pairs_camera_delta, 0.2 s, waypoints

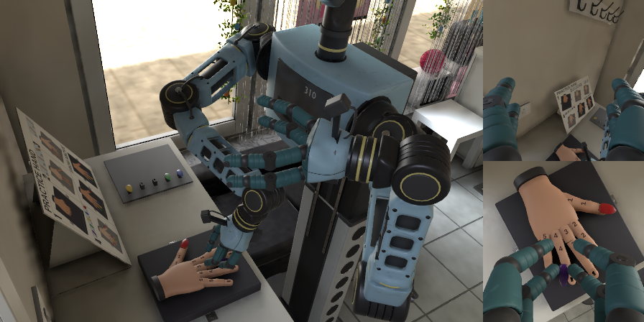R -58 221 997, -47 68 57, 0 -65 76, 22, tips 19 -19 132, 19 19 131, -19 13 132, -19 -13 132. L 15 -30 594, -94 -18 29, 34 -66 67, 112, tips 19 66 131, 19 -66 131, -19 -66 131, -19 66 131. Base. Camera 1804, 6 -77 -63

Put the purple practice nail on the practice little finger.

R: position x=+15 y=+34 z=-7 rotation rx=-0.6 ry=-3.8 rz=-3.3 grip=+1 index index_x=+0 index_y=+0 index_z=+0 middle middle_x=+0 middle_y=-6 middle_z=-2 ring ring_x=+0 ring_y=+7 ring_z=-2 | L: position x=+0 y=+0 z=+0 rotation rx=-0.1 ry=+0.0 rz=+0.1 | base forward=+0 left=+0 turn_left=+0.0
